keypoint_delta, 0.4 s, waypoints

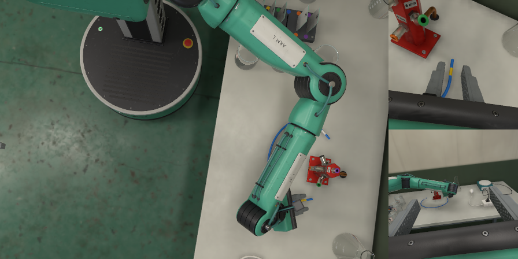R -382 715 -13, 97 7 -24, -24 -9 -97, 110. L 314 1119 -96, 76 64 12, 16 0 -99, 26. Camera 1169, 0 99 10, 100 0 0

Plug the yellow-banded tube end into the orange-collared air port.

R500500500500500500500500500 L510537502500501498501501499
